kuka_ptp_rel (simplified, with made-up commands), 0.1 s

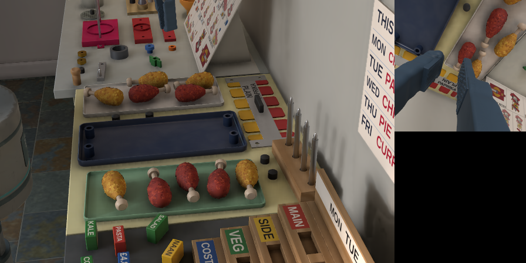R joints 0 23 97 1 53 0, 599 5 278, 11 1 -99, 0 100 1, 24. Torso joints 266. Camera 77 -1535 912, 31 80 -52, 93 -38 -2

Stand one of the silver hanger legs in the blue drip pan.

PTP_REL {A1 2.28, A2 1.51, A3 -1.89, A4 0.49, A5 -0.68, A6 -2.55}
